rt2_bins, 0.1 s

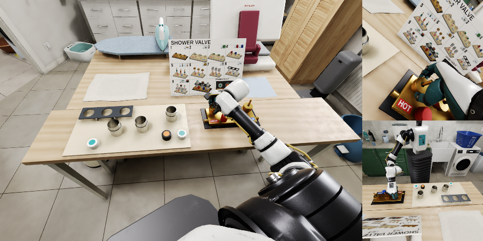R 472 -461 61, 0 0 -100, 95 -31 0, 39, tips 15 20 124, 24 74 126, 7 74 126, -10 41 57, -21 40 52. Base. Camera 80 -43 630, 54 -32 -78, -48 -88 2

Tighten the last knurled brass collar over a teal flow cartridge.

0 128 128 128 128 128 90 193 129 133 126 128 125 127 127 126 126 128 129 127 128 128 128 128 128 128
